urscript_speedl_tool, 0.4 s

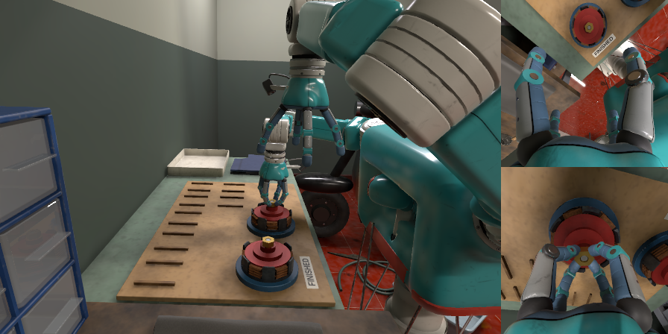R 74 365 810, -1 100 -1, -58 -1 -81, 21, tips 0 -17 122, 16 0 122, 0 17 122, -17 0 123. L 96 131 525, 0 100 0, 3 0 100, 126, tips 0 73 123, 73 0 123, 0 -73 123, -73 0 123. Base. Camera 1223, 1 31 95, 100 -2 0

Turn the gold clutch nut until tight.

speedl(in_tool([0.000, -0.002, 0.000, 0.02, 0.00, 1.98]), a=5) # right
rq_move(243) # right
set_thumb([0.000, 0.000, 0.000]) # right
set_index([0.000, 0.000, 0.000]) # right
set_middle([0.000, 0.000, 0.000]) # right
set_ring([0.000, 0.000, 0.000]) # right
speedl(in_tool([0.000, 0.000, 0.000, 0.00, 0.00, 0.00]), a=5) # left
rq_move(0) # left
set_thumb([0.000, 0.000, 0.000]) # left
set_index([0.000, 0.000, 0.000]) # left
set_middle([0.000, 0.000, 0.000]) # left
set_ring([0.000, 0.000, 0.000]) # left
set_base([0.000, 0.000, 0.000])
